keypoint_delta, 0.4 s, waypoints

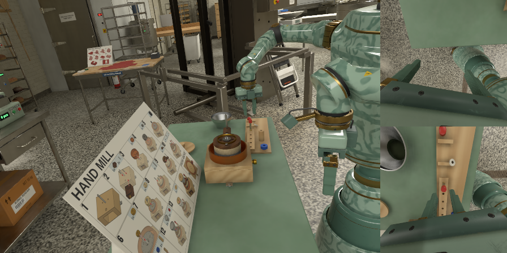R 211 480 1133, 0 100 0, 100 0 6, 30. L 256 379 489, 0 100 0, 40 0 91, 108. Base. Camera 598, -6 41 91, 99 14 0

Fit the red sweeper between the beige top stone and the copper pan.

R501539500500499501500499500 B500500500
